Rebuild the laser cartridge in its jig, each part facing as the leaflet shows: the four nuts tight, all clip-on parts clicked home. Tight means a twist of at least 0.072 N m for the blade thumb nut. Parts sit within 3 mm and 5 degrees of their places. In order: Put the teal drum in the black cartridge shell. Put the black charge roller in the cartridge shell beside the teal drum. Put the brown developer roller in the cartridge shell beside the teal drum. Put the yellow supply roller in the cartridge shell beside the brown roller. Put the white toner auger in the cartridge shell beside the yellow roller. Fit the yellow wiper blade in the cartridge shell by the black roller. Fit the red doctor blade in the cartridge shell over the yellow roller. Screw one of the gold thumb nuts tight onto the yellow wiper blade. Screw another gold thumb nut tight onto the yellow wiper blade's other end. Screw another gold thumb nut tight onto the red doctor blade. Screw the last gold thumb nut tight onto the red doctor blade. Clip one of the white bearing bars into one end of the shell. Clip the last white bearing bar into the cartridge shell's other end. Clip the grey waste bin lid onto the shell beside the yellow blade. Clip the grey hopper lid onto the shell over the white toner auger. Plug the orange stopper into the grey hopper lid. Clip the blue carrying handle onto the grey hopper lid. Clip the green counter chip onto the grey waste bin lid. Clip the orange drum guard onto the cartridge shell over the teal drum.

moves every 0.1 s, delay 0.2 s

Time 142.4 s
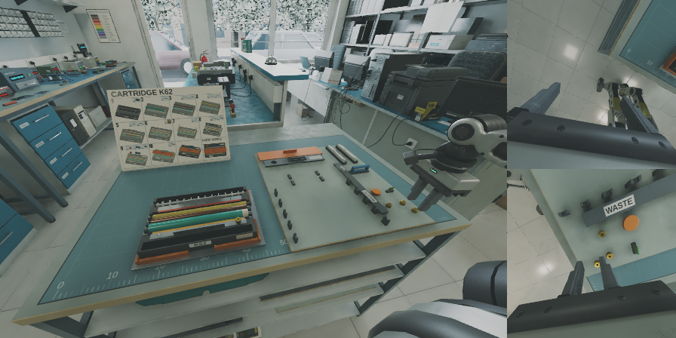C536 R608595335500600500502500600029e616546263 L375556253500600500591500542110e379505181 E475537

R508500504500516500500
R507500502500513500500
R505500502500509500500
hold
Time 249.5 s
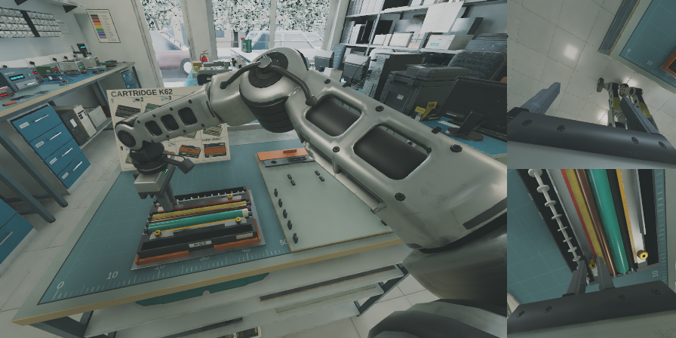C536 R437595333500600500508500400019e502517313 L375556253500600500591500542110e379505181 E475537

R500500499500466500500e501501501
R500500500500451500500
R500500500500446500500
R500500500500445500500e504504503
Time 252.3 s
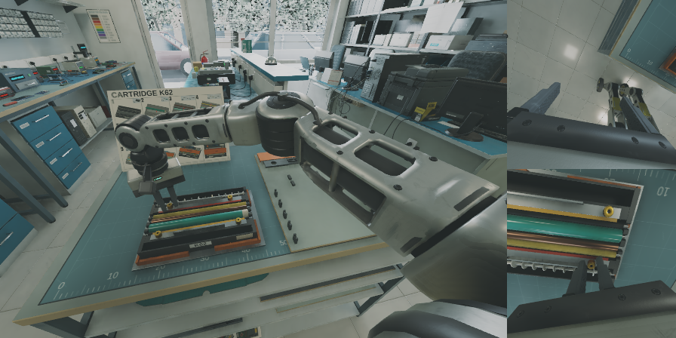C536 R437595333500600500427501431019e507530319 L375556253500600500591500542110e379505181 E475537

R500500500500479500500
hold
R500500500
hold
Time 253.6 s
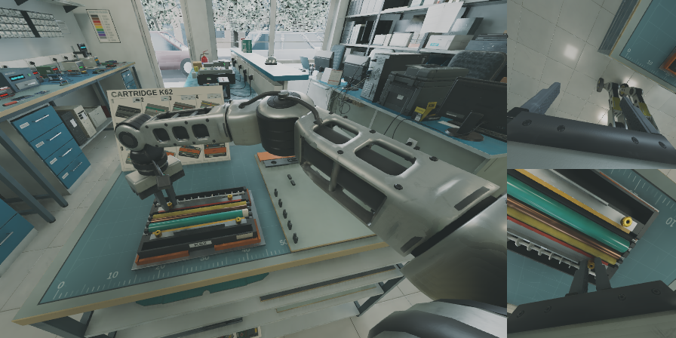C536 R437595333500600500424500435013e507530319 L375556253500600500591500542110e379505181 E475537

R500500500501555500500
R500500500500554500500
R500500500500554500500e500497499
R500500500500555500500
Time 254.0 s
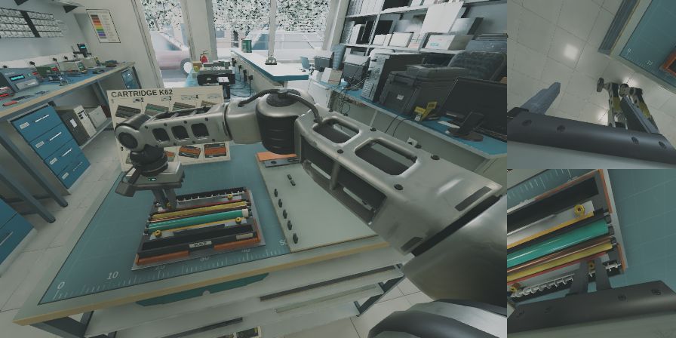C536 R437595333500600500401500511013e507529318 L374556253500600500591500542110e379505181 E475537

R500500500500555500500e500496499
R499500500500555500500
R499500500500555500500e498495498
R499500500501555500500
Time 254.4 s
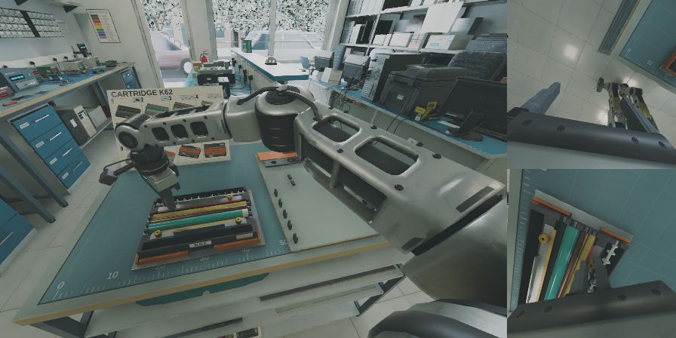C536 R437595333501600500441500581013e506527318 L374556253500600500591500542110e379505181 E475537

R499500501501554500500
R499500501501554501500e498495499
R499500501501555501500
R499500501500555501500e500492498
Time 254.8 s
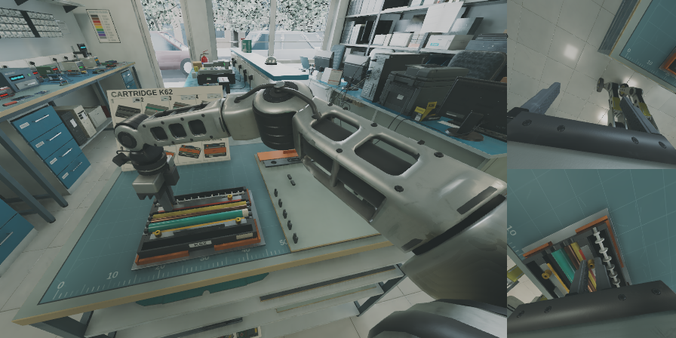C536 R437595332501600500519500598013e506525318 L374556253500600500591500542110e379505181 E475537

R499500501500555501500
R499500501501555500500
R499500501501555500500
R499500501501555500500e498494497
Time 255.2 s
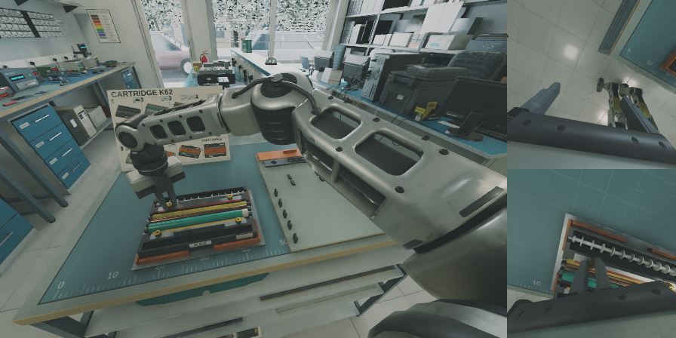C536 R437595332501600500585499552013e505523317 L374556253500600500591500542110e379505181 E475537

R500500501501554501500
R500500501501554501500e497491497
R500500501500555500500
R500500501500555500500
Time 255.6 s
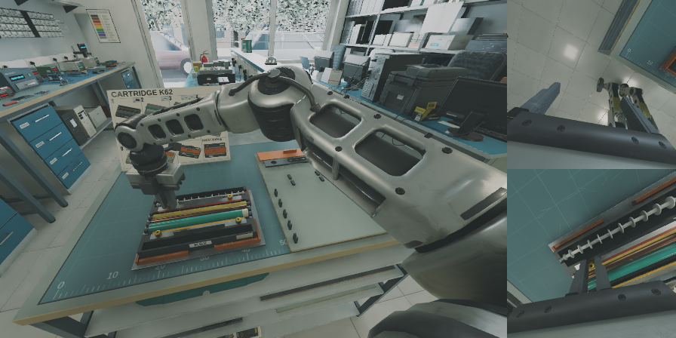C536 R437595332500600500596500474013e504520316 L375556253500600500591500542110e379505181 E475537

R500500501500555500500
R500500501501555500500e497491495
R500500501501555500500
R500500501501542500500
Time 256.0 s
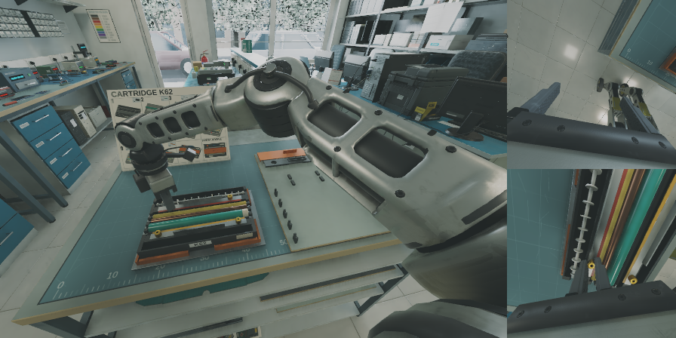C536 R437595332500600500546500411013e503518314 L374556253500600500591500542110e379505181 E475537

R500500501500520500500
R500500501500505500500
hold
hold
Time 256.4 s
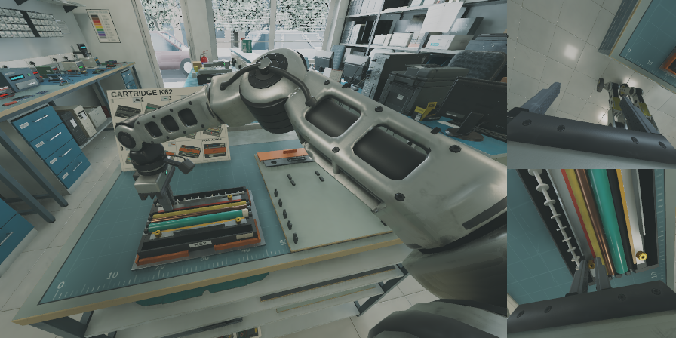C536 R437595332501600500508500400013e502517314 L375556253500600500591500542110e379505181 E475537

R500500501501500500510
R500500501501500500506
R500500500
hold
R500500499500487500500
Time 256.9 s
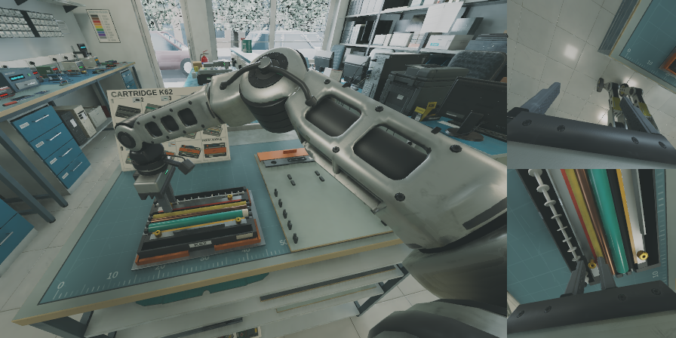C536 R437595333501600501508501400019e502517313 L375556253500600500591500542110e379505181 E475537

R500500500499465500500
R500500500499451500500e502505503
R500500500500446500500
R500500499500445500500
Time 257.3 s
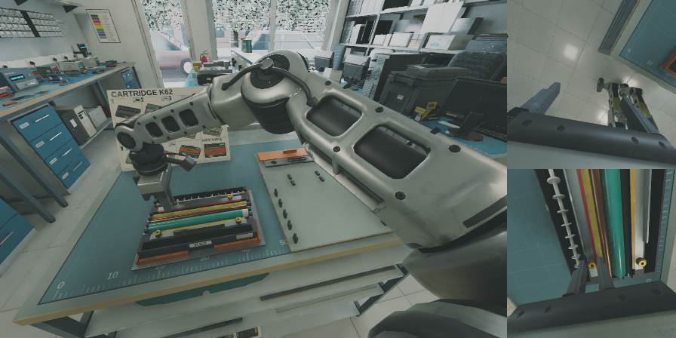C536 R437595333500600500541500409019e503518315 L375556253500600500591500542110e379505181 E475537

R500501500500445500500e502506503
R500500501500446500500
R500500500500446499500
R500500500500445499500e502506502
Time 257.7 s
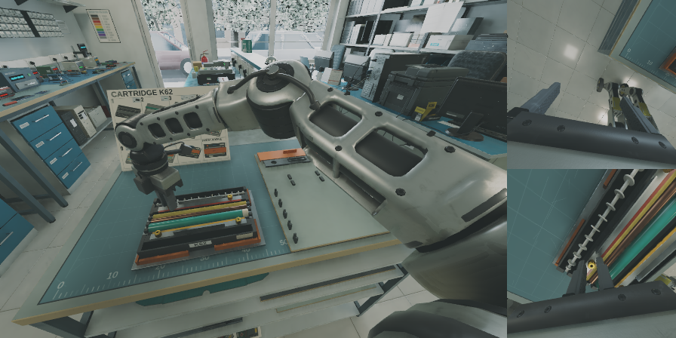C536 R437595333500600501595500468019e505521316 L375556253500600500591500542110e379505181 E475537

R500500500500445500500
R500500500500445500500e503503502
R500501500500446499500
R500500500500446499500
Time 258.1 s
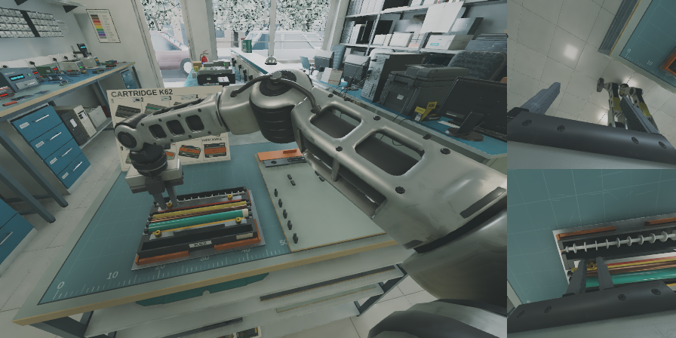C536 R437595333500600501588500548019e505523317 L374556253500600500591500542110e379505181 E475537

R500500500499445500500e502503501
R500500500499445500500
R500500500500445500500
R500500500500445500500e501504501
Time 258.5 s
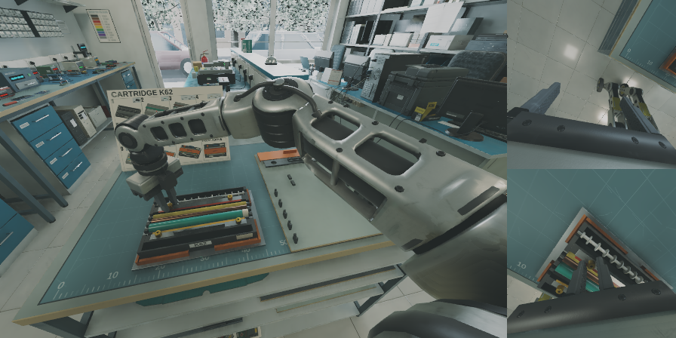C536 R437595333500600500525500597019e506525317 L375556253500600500591500542110e379505181 E475537

R500500500500445500500
R500500500500446500500
R500501500500446500500e501503501
R500500500500445500500
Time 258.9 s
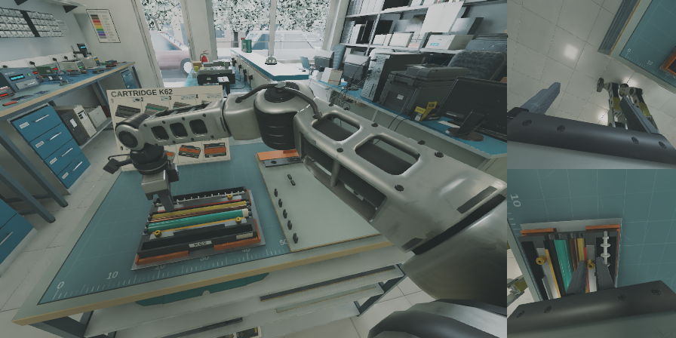C536 R437595333500600500446500584019e506528318 L375556253500600500591500542110e379505181 E475537

R500500500501445500500
R500500500500446500500e501501500
R500500500500446500500
R500499500500445500500
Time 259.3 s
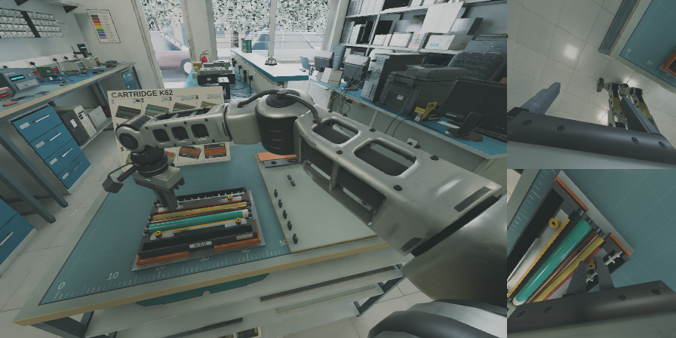C536 R437596332500600500401500517019e507529318 L375556253500600500591500542110e379506181 E475537

R500500500500445500500
R500500501500445500500e501500500
R500501500500445500500
R500500500500458500500
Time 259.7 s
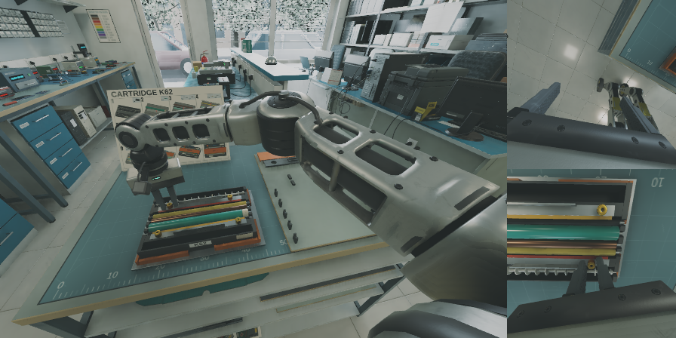C536 R437595332500600500420500439019e507530319 L375556253500600500591500542110e379505181 E475537

R500500500500480500500
hold
hold
R500500500500500500500
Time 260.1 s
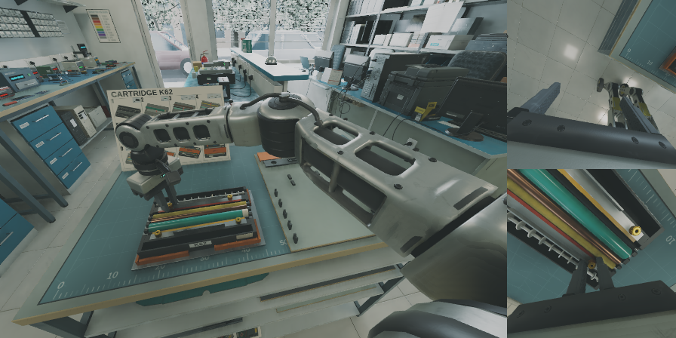C536 R437595333500600500458500409019e507531319 L374556253500600500591500542110e379505181 E475537

hold
R500500500500500500490
hold
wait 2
R500500501500513500500
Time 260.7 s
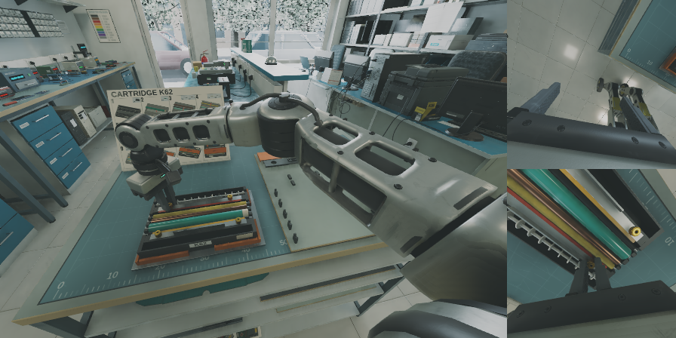C536 R437595332500600500459500409013e507531319 L375556253500600500591500542110e379505181 E475537

R500500501500534500500e499496499
R500500500500549500500
R500500500501554500500
R500500500501555500500
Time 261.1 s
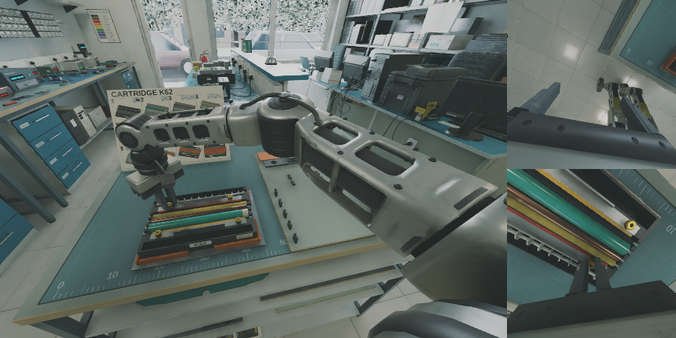C536 R437595333500600500431500428013e507529319 L375556253500600500591500542110e379505181 E475537

R500500500500555500500e498496499
R500500500500555500500
R500500500500554500500
R500500500500554500500e499496499
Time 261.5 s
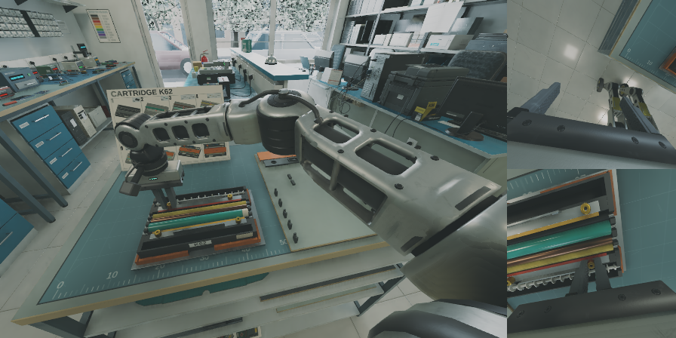C536 R437595333500600500400500502013e507529318 L374556253500600500591500542110e379505181 E475537

R499500500500555500500
R499500500500555500500e498495498
R499500500500555501500
R499500500501555501500
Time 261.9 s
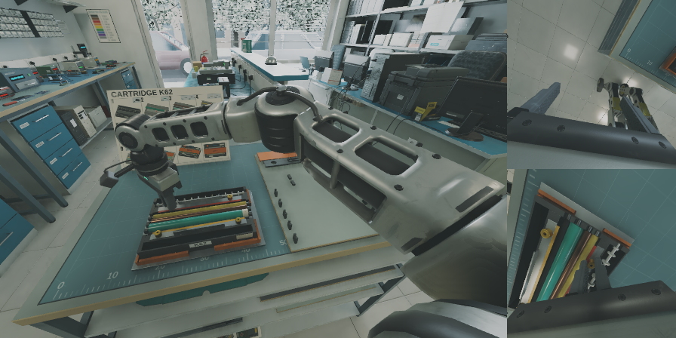C536 R437595333501600500433500574013e506527318 L374556253500600500591500542110e379505181 E475537

R499500500501554500500e498495498
R499500501500554500500
R499500501500555501500
R499500501501555501500e499495499
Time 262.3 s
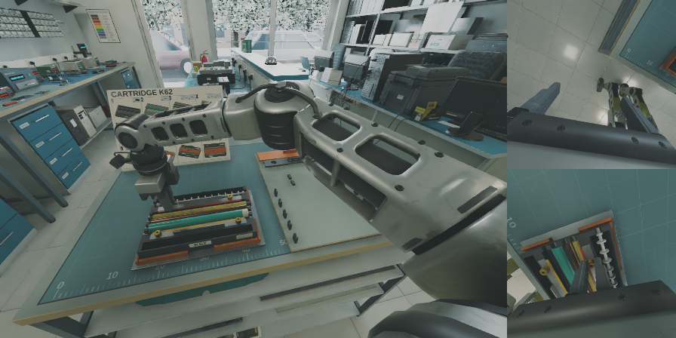C536 R437595332501600500509500600013e506526318 L374556253500600500591500542110e379505181 E475537

R499500501501555501500
R499500501500555500500e498493497
R499500501500555500500
R499500501501554500500
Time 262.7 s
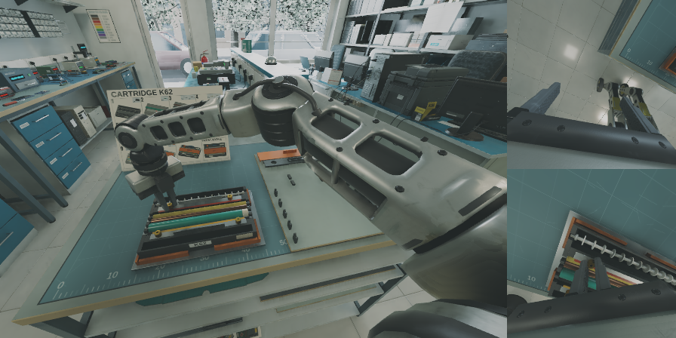C536 R437595332500600500579500561013e505523317 L374556253500600500591500542110e379505181 E475537

R499500501501554501500e499493498
R500500501501555501500
R500500501501555500500
R500500501500555500500e498494497
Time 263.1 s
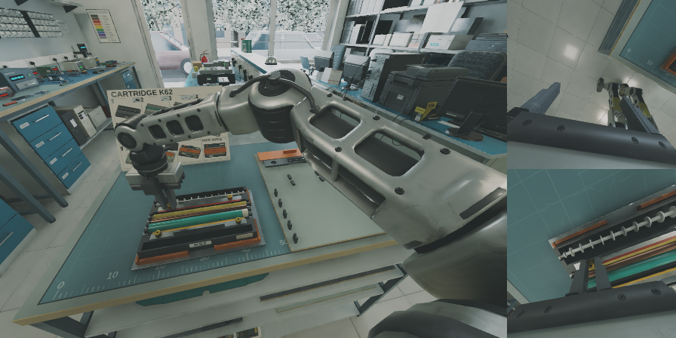C536 R437595332500600500599500483013e504521316 L374556253500600500591500542110e379505181 E475537

R500500501500555500500
R500500501501555500500e496493496
R500500501501554500500
R500500501501542500500
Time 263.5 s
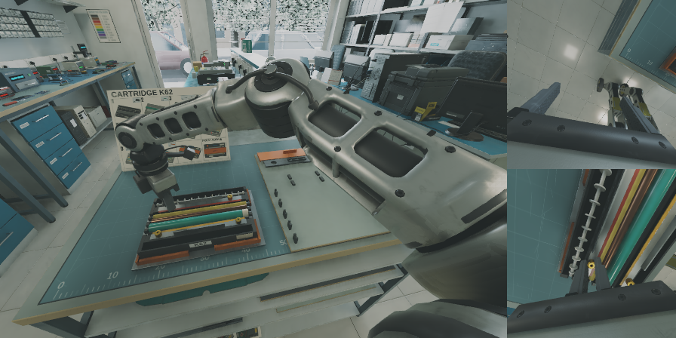C536 R437595332500600500554500416013e503519315 L375556253500600500591500542110e379505181 E475537

R500500501500521500500
hold
hold
R500500501500499500510
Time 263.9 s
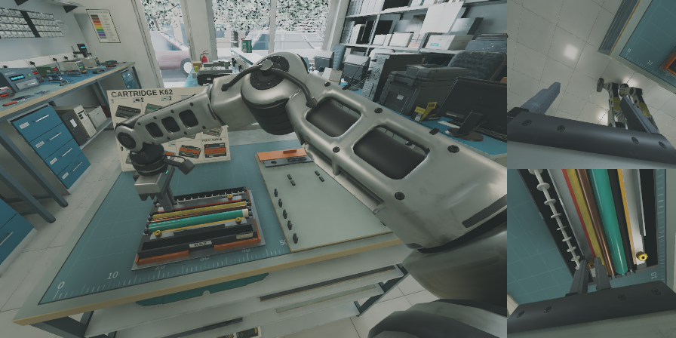C536 R437595332500600500508500400013e503518314 L375556253500600500591500542110e379505181 E475537

R500500501500499500506
hold
hold
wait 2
R500500499500496500500
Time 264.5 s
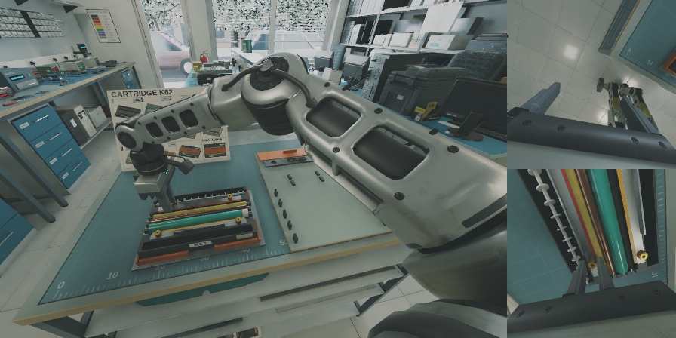C536 R437595333500600500509500400019e503518314 L375556253500600500591500542110e379505181 E475537

R500500499500477500500e500498499
R500501500500457500500
R500500500500447500500
R501500500500445500500
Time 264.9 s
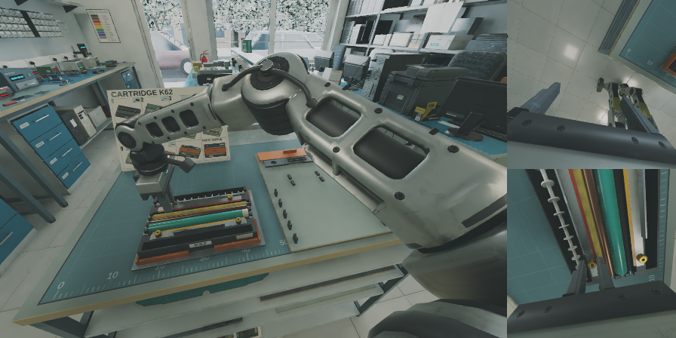C536 R437595333500600500532500405019e503518314 L375556253500600500591500542110e379505181 E475537

R500500500500445500500e502505503
R500500500500445500500
R500500500500445500500
R500501500500446499500e502505501
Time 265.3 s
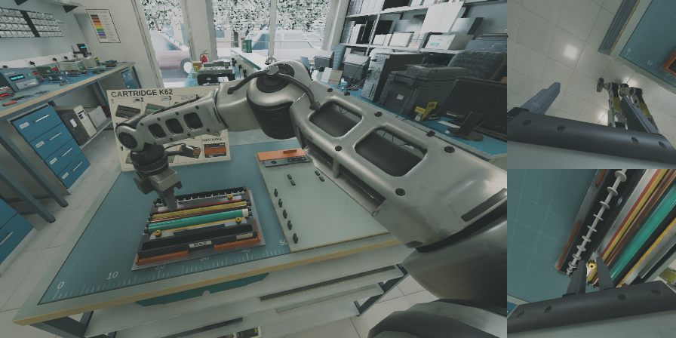C536 R437595333500600501591500459019e505521316 L374556253500600500591500542110e379505181 E475537

R500500500500446499500
R500500500500445500500
R500500500500445500500e502504502
R500500500500445499500
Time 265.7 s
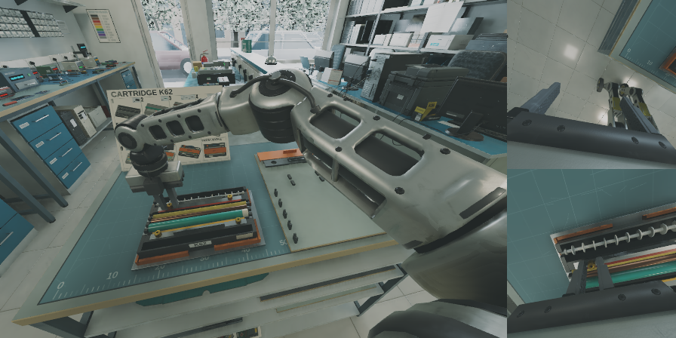C536 R437595333500600501592500539019e506524317 L375556253500600500591500542110e379505181 E475537

R499500500500445499500
R500500500499445500500e501503501
R501500500499446500500
R500500500500446500500
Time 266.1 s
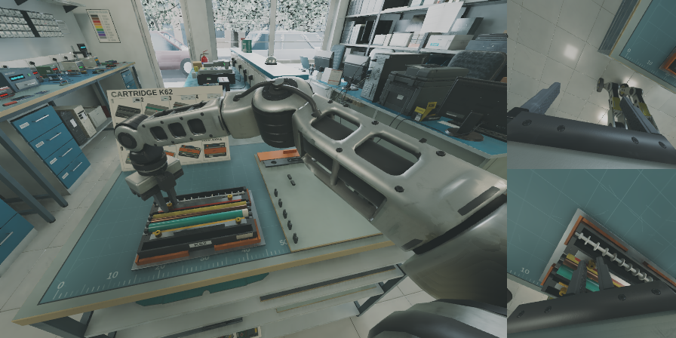C536 R437595333500600500534499594019e506526318 L375556253500600500591500542110e379505181 E475537

R500500500500445500500e501503501
R500500500500445500500
R500500500500445500500
R500501500500445500500e500504501
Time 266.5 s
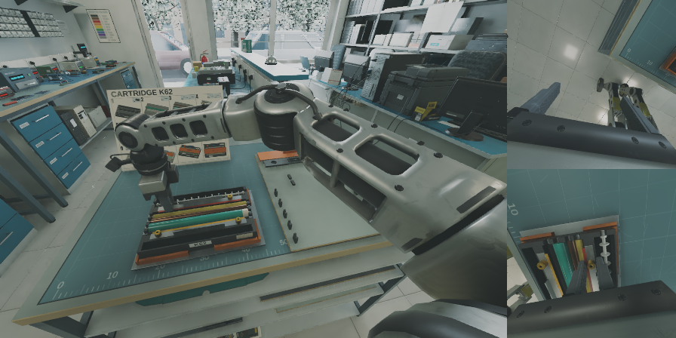C536 R437595333500600500454500589019e506527318 L374556253500600500591500542110e379505181 E475537

R500500501500445500500
R500500500500445500500
R500500500500446500500e500501500
R500500500500446500500
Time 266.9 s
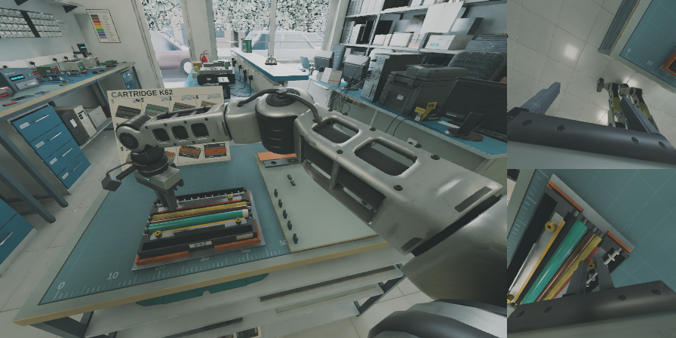C536 R437596333500600500403500526019e507530319 L375556253500600500591500542110e379505181 E475537

R500499500500445500500
R500500500500445500500e501503501
R500500500500445500500
R500501500500449500500
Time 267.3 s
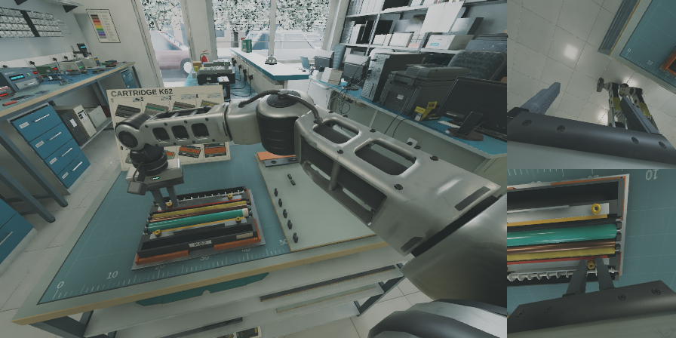C536 R437595333500600500415500447019e507530319 L375556253500600500591500542110e379505181 E475537

R500501500500468500500
hold
R500500499500498500500
hold
